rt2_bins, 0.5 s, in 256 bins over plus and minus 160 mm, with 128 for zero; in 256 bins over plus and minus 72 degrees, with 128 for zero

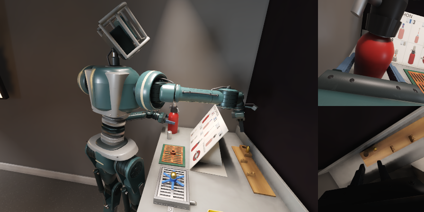R 488 -597 168, 2 -30 -95, -100 -7 0, 36. L 486 -129 99, 36 -92 -18, -93 -36 0, 83. Base. Camera -500 -574 573, 81 49 -31, 52 -85 4

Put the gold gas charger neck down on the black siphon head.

0 115 106 87 121 129 134 171 128 128 128 128 128 128 86 128 128 128
